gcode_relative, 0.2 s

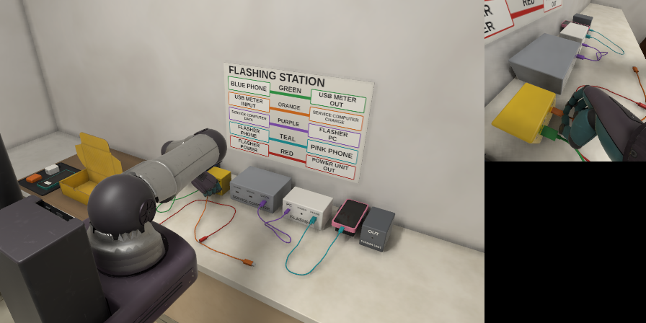R 648 284 965, 44 16 -88, 4 -99 -16, 0, tips 17 39 106, 19 54 109, 7 45 63, -10 42 56, -22 42 51. Base. Camera -258 -480 1723, 73 50 -47, 56 -83 -2

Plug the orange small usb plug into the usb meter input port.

G91 G1 X0.0 Y0.0 Z0.0 A0.0 B0.0 C0.0 S0.5
